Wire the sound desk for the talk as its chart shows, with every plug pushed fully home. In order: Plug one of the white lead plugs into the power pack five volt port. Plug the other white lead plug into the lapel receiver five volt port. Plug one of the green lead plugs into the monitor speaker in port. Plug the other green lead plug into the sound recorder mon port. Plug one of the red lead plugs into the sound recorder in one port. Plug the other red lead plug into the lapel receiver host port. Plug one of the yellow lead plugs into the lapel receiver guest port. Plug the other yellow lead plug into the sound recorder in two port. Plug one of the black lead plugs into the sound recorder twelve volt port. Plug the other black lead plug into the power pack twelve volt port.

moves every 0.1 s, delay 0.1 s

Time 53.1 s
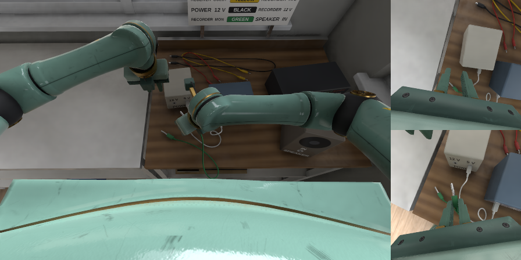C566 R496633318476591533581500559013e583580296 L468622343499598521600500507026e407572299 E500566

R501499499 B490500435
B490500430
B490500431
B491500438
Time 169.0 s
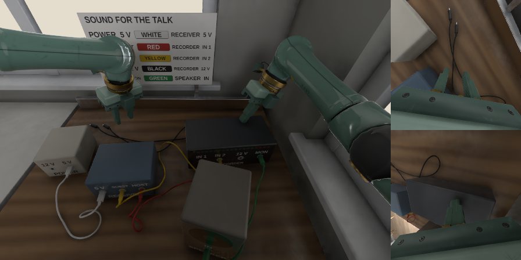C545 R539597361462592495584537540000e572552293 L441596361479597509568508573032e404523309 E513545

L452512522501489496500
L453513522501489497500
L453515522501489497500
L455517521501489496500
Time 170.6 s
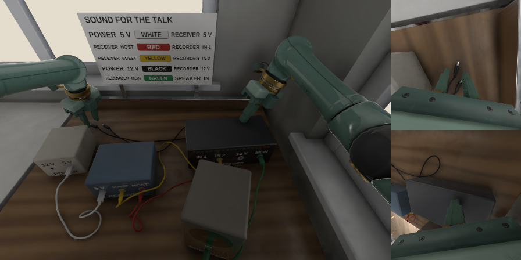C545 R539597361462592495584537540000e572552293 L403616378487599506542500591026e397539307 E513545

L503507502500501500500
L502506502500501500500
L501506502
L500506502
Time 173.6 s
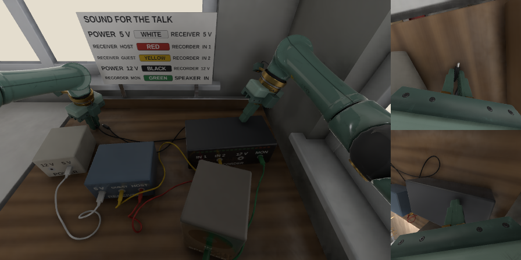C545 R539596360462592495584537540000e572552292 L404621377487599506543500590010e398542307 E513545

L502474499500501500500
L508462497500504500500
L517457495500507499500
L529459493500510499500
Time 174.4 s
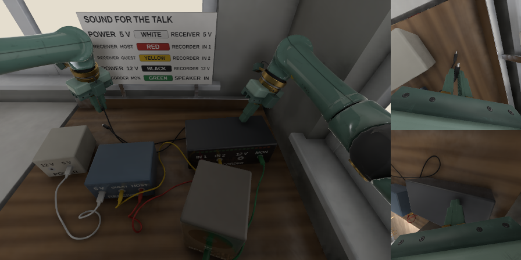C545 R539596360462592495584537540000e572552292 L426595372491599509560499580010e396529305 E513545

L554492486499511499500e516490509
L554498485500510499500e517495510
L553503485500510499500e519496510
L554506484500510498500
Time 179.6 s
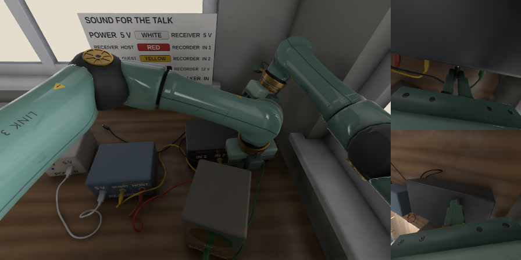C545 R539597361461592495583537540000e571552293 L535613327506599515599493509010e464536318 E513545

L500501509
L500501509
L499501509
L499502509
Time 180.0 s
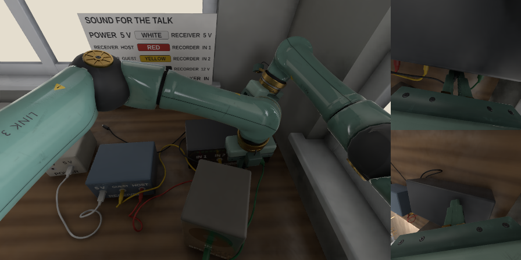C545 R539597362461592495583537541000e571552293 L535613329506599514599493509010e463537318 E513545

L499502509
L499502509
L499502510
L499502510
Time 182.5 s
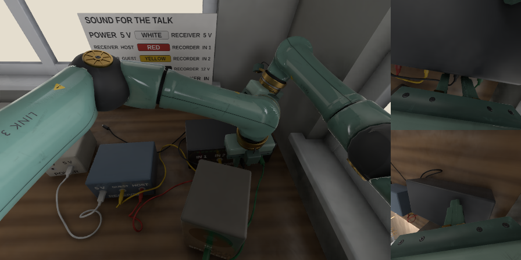C545 R539597361461592495583537540000e571552293 L535613330505599515599494509026e463537318 E513545

hold
R500506500 L500490500
R501496500 L500477498500500500497
R500480499 L499467497500505501500
R500464499501500500511 L497463495499511502492
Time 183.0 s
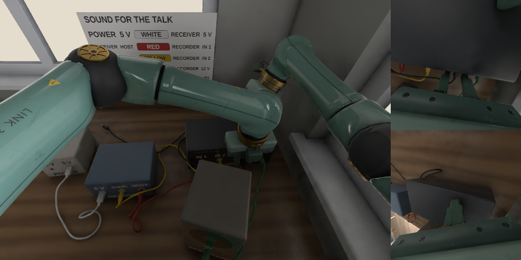C545 R539595360462592494584537540000e571550292 L535606329505599515599494508023e462531317 E513545

R500458498 L494466497498520504500
R500463499500500500510 L491473501498527505494
R500472499 L487479504497531505500
R499480499500499500511 L484482506497531505491
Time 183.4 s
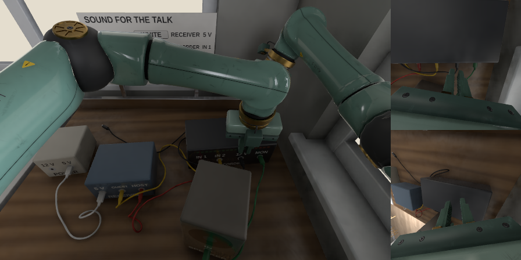C545 R539581361462592495584537540021e572544293 L533594329505599512598498482009e459527317 E513545

R499489499 L482485508497531505500
L480488510497532504500
L479492511497532504500
L479495511497531503500
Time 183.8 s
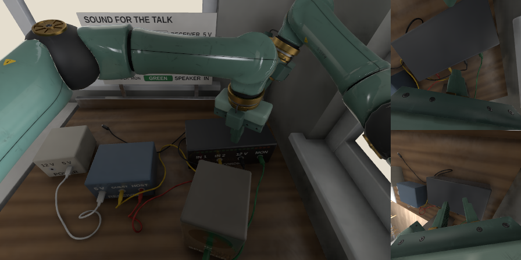C545 R539576360462592495584537541032e571540293 L524587333503600505576501436000e450528319 E513545

L479496511497530503500
L481496511498527502500
L482497511498519502500
L484498510499509501500
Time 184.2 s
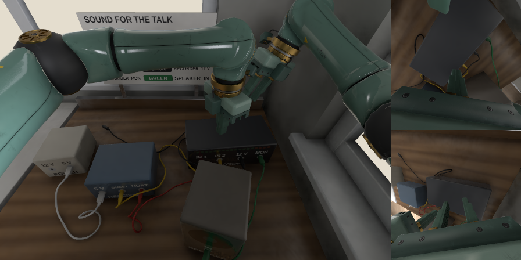C545 R539576360462592495584537541032e571540293 L517585337501600501547500412000e446531320 E513545

L490499506
hold
hold
hold
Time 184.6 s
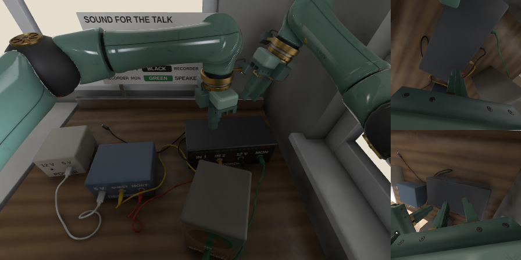C545 R539576360462592495584537541032e571540293 L512585340501600499540499408000e443532320 E513545

hold
L500499499
L499498498
R499500499 L499498497
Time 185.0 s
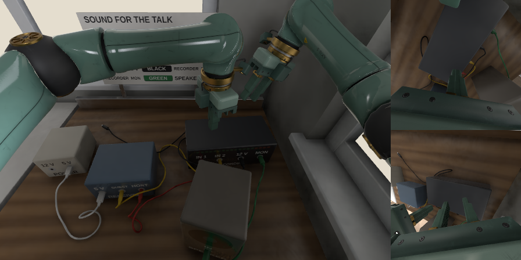C545 R539576360462592495584537541032e571540293 L512585340500600500540499408000e443531320 E513545

hold
hold
hold
B500501501
B500508508
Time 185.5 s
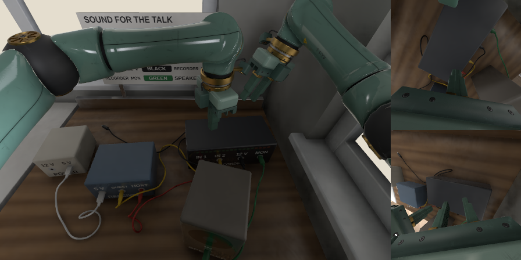C545 R539576360462592495584537541032e571540293 L512584339500600500540499408000e442531320 E513545

B499519519
B497530532
B496540543
B495549551
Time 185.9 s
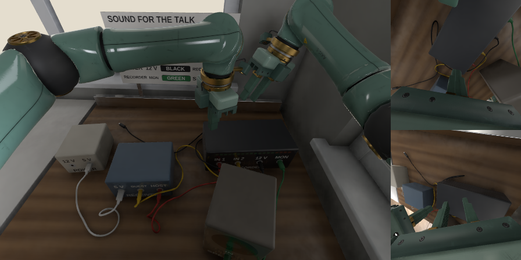C545 R538576360462592495584537541032e570541293 L512584339500600500540500408000e442531320 E513545

B494555557
B494560562
B494560563
B494558561
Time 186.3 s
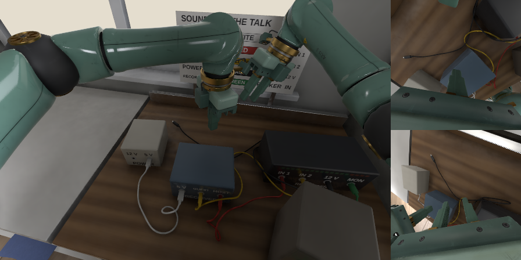C545 R539576360462592495584537541032e576540291 L512584339500600499540499408000e448531320 E513545

B494553555
B495548549
B497538540
B498528529
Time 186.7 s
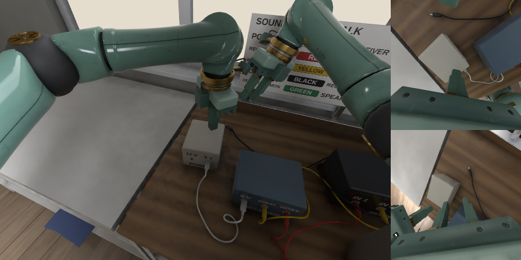C545 R539576360462592495584537541032e575540292 L512584339501600499540499408000e447531320 E513545

B499516516
hold
hold
hold
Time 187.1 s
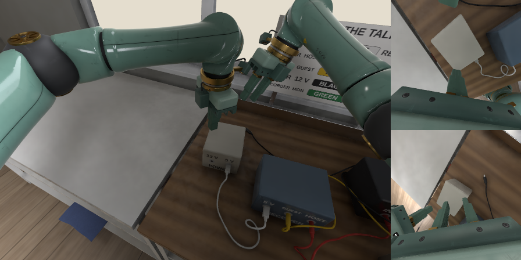C545 R539576360462592495584537541032e570540294 L512584339501600499540499408000e442531320 E513545

hold
hold
hold
hold
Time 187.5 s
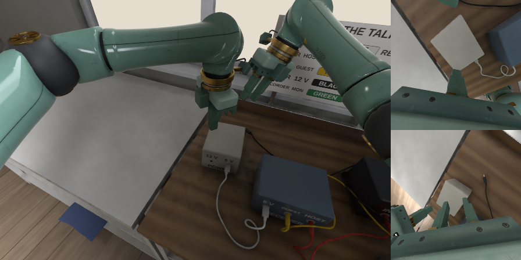C545 R539576360462592495584537541032e571540293 L512584339500600500540499408000e442531320 E513545

hold
hold
E492499
E469497
E435495
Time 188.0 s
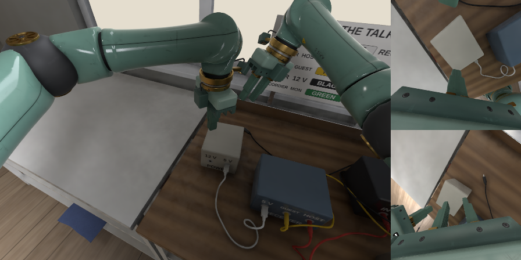C545 R537576361462592494583537542032e570541294 L511585339500600500541499409000e441531319 E512545

E403492
E382490
E381490
E397491
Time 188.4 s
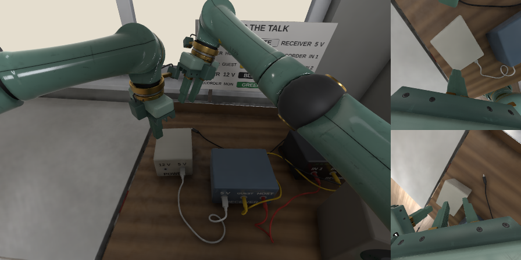C543 R477577363468592478556537574032e536541318 L463585332501600500577499436000e409532283 E486542

E430494
hold
hold
hold
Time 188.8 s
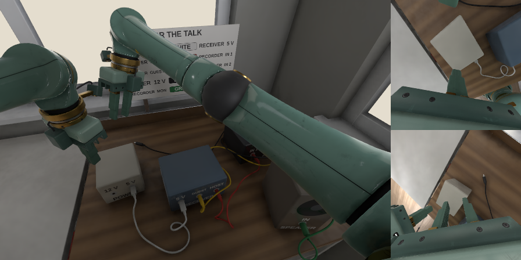C542 R447577354474592471537537585032e515542323 L440586320501600500590499456000e400532260 E472541

hold
hold
hold
R501509504501500500500 L495503509501500499500
R502521510503499501500 L489507519502500496500
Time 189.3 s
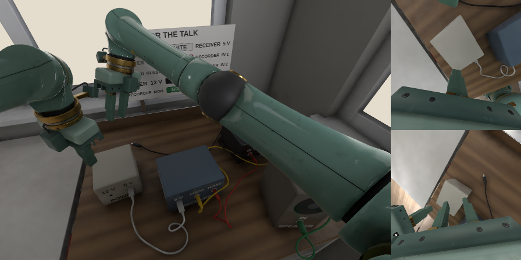C541 R446577353475592471537537586032e514542323 L439586320501600500590499457000e399532259 E472541

R502533517508498502500 L485512526504500491500
R503541522513498503500 L485514528506501486500
R504545524517497503500 L486518526508501484500
R504547524518496503500 L489521522508500485500
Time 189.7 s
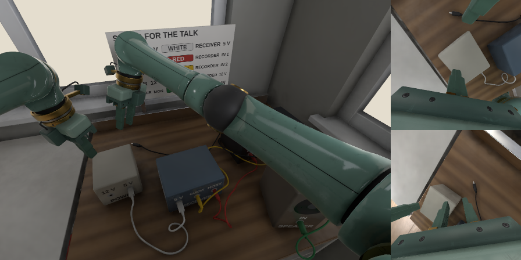C541 R447592361473595483533526591032e516549324 L434591331516599506589488456000e400540260 E472541

R503545521517496503500 L493522515506500490500
R502542517515497503500 L497520508503500495500
R502533510510498502500 L499512503
R501524505506499501500 L500504500
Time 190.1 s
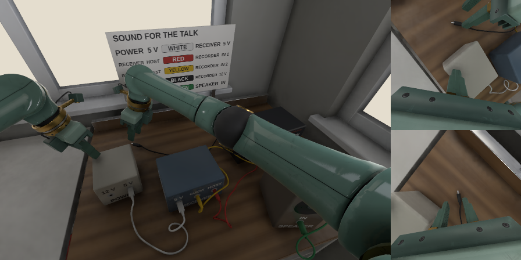C542 R448611369470595502527506596032e522561325 L431600336528595512587480455000e400549259 E472541

R500512502 L500500499501500500500
R500504500
hold
hold
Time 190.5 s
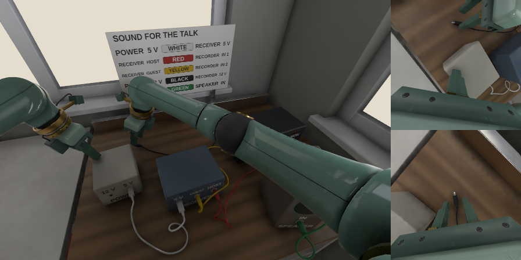C541 R448615369470595505526503596032e523565324 L431600336528595513587480455000e400550259 E472541

R500499499500500500497
R501501499500501500500
R501503498500502501496
R502505498500503501500
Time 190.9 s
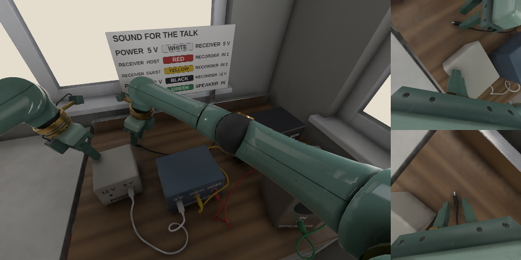C541 R448616369470595505527503596025e524565324 L431600336528595513587480455000e400550259 E472541

R502505497
R502505498500502500500
R501505499
R501505499
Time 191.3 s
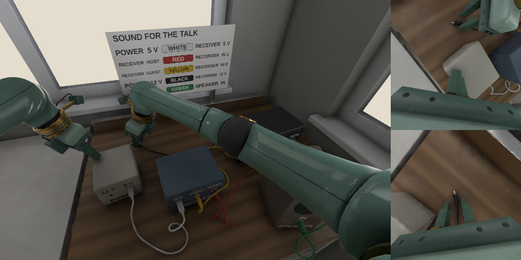C541 R449618369469595506531504595026e525567324 L431600336528595513587480455000e400550259 E472541

R500505499
R500505500
R500505500
R501505500
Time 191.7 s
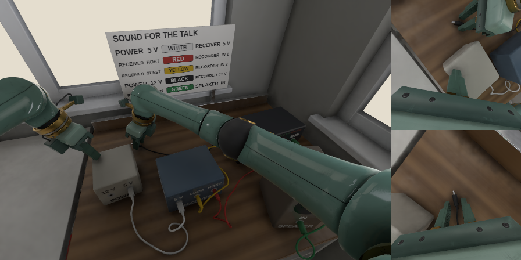C541 R449621369469595506531504595026e525568324 L431600336528595513587480455000e400550259 E472541

R500505499
R500503499
R500499499
hold
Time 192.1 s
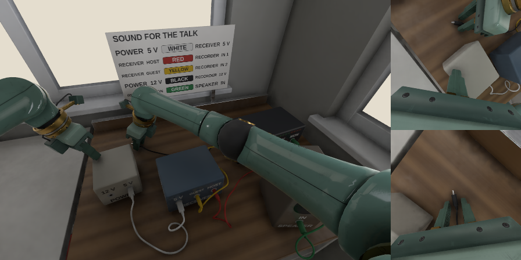C541 R449622369469595507531503595026e525569324 L431600336528595513587480455000e400551259 E472541

hold
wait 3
R500499500500500500475
hold
hold
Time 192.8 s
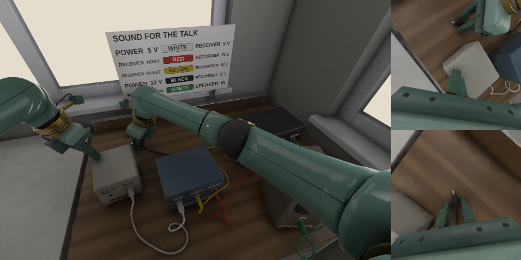C541 R449622369469595506531504595017e525569324 L431600336528595513587480455000e400550259 E472541

hold
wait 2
R501487498
R502474497500502499500
R507463491501512496500
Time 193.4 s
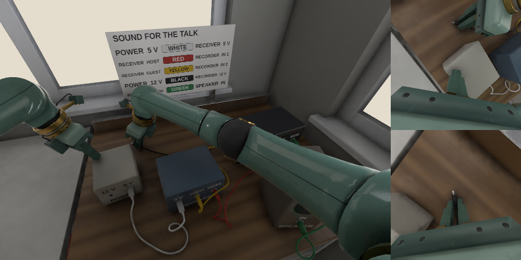C542 R449620368469595506531504595011e525568324 L431600336528595512587480455000e400550259 E472541

R513458482501523494500
R520461471502529493500
R524470462503531493500
R524481456504532493500
